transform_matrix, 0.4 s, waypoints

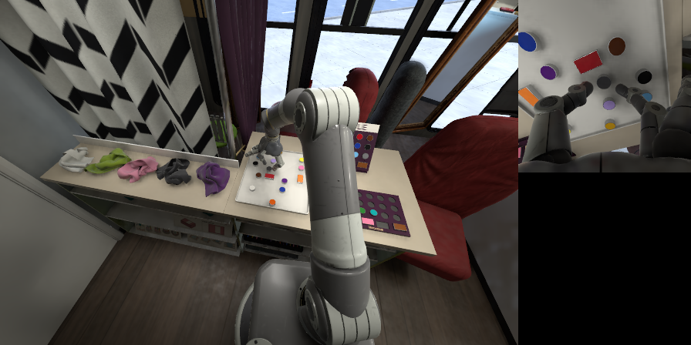R 647 176 52, 1 1 -100, 53 85 1, 39, tips 0 -33 176, 30 125 157, 0 30 178, -30 125 157. Base. Camera 15 165 772, 62 6 -78, 10 -99 0
matrix: -0.846 0.532 0.005 0.647 0.533 0.846 0.014 0.176 0.003 0.014 -1.000 0.052; gripper: 0.039; thumb: 0.000 -0.033 0.176; index: 0.030 0.125 0.157; middle: 0.000 0.030 0.178; ring: -0.030 0.125 0.157
base: 0.000 0.000 0.000

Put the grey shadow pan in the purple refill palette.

matrix: -0.847 0.532 0.006 0.646 0.532 0.847 0.014 0.176 0.002 0.016 -1.000 0.030; thumb: 0.000 -0.032 0.176; middle: 0.000 0.029 0.178
